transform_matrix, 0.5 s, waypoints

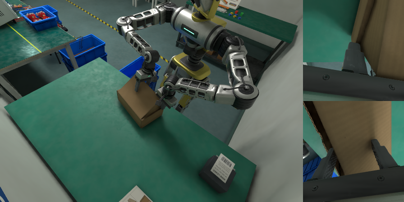R 420 -2 145, 25 -1 -97, 97 -3 25, 66. L 386 159 106, 1 -5 -100, -1 -100 5, 0. Base. Camera 791 448 787, -44 -42 -79, -77 63 9
right matrix: 0.035 0.967 0.252 0.420 0.999 -0.034 -0.011 -0.002 -0.002 0.253 -0.968 0.145; gripper: 0.066
left matrix: 1.000 -0.007 0.008 0.386 -0.006 -0.999 -0.053 0.159 0.008 0.053 -0.999 0.106; gripper: 0.000
base: 0.000 0.000 0.000

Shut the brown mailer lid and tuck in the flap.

right matrix: 0.035 0.932 0.360 0.411 0.999 -0.032 -0.014 -0.002 -0.001 0.360 -0.933 0.127; gripper: 0.065
left matrix: 0.999 -0.038 0.000 0.390 -0.038 -0.999 0.000 0.176 0.000 0.000 -1.000 0.096
